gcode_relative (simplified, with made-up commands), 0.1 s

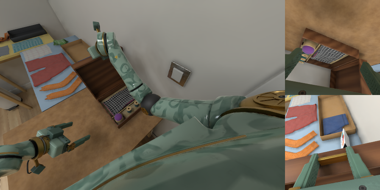R 664 -30 318, 80 24 -54, 28 -96 0, 50. L 350 185 159, 36 -54 -76, 83 55 0, 110. Base. Camera 112 -32 620, 51 -25 -82, -45 -89 0

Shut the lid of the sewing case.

T1 G91 G1 X-7.9 Y-2.4 Z1.2 A0.0 B0.0 C0.0 S44.9
